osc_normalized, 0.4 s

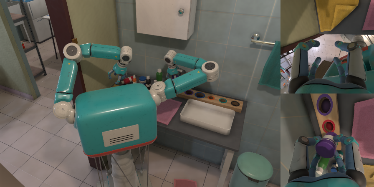R 332 -490 149, 19 -27 -94, 19 95 -24, 42, tips 0 -29 122, 29 0 123, 0 27 122, -27 0 122. L 268 -57 275, 34 30 -89, 1 -95 -31, 56, tips 0 34 123, 35 0 123, 0 -35 123, -35 0 123. Base. Camera -925 95 1020, 78 -20 -59, -27 -96 -3

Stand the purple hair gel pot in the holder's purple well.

[-0.240, -0.483, -0.133, 0.000, 0.006, -0.236, 0.57, 0.000, 0.000, 0.000, 0.000, 0.000, 0.000, 0.000, 0.000, 0.006, 0.000, 0.000, 0.006, 0.000, 0.000, 0.000, 0.000, 0.000, 0.000, 0.12, 0.000, 0.000, 0.000, 0.000, 0.000, 0.000, 0.000, 0.000, 0.000, 0.000, 0.000, 0.000, 0.000, 0.000, 0.000]
